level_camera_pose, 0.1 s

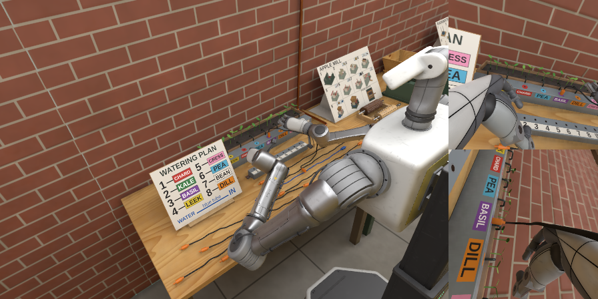R 236 853 1343, -18 24 95, -91 -40 -7, 11, tips 17 31 122, 18 71 123, 7 47 80, -11 44 71. L 87 842 1039, 49 68 55, 78 -5 -63, 22, tips 15 -24 122, 17 -77 124, 6 -47 80, -11 -43 71. Base. Camera 1003, -7 60 80, 99 12 0
R559713586482524595409460493011t500500500i500500500m500500500r500500500 L522711510549568555578495437022t500500500i500500500m500500500r500500500 B500500500

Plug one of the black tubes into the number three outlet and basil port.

R560707588483521596406467491012 Lt500501501
